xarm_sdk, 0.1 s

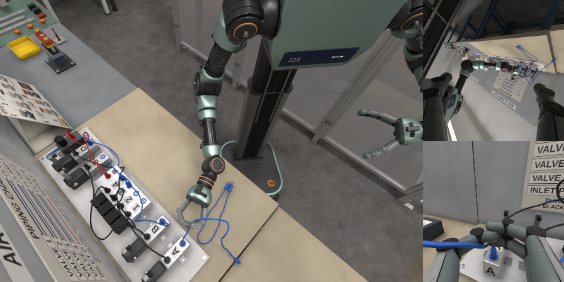R 507 -450 984, 86 -50 -6, -50 -87 6, 0, tips 0 0 126, 12 -3 129, -12 -2 129. L 302 188 1131, -23 -91 -35, 93 -10 -36, 126, tips 0 75 145, 12 -74 147, -12 -74 147. Base. Camera 653 -400 1780, -50 8 -86, 12 99 2
right.set_servo_cartesian([506.6, -450.2, 983.7, 137.2, -85.1, 12.9])
right.set_gripper_position(0)
right.move_thumb(0.0, -0.2, 126.1)
right.move_index(11.5, -2.5, 128.6)
right.move_middle(-11.5, -2.2, 128.5)
left.set_servo_cartesian([301.6, 187.8, 1131.0, -133.6, 59.9, 126.3])
left.set_gripper_position(850)
left.move_thumb(0.0, 75.1, 145.5)
left.move_index(11.5, -74.1, 146.5)
left.move_middle(-11.5, -74.1, 146.5)
base.move(0.0, 0.0, 0.0)

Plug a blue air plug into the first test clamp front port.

right.set_servo_cartesian([503.1, -447.0, 983.4, 140.4, -85.2, 10.5])
right.move_thumb(0.0, 11.6, 117.0)
right.move_index(11.5, -14.0, 120.3)
right.move_middle(-11.5, -13.5, 120.4)
left.set_servo_cartesian([301.4, 187.9, 1131.0, -133.4, 60.0, 126.4])
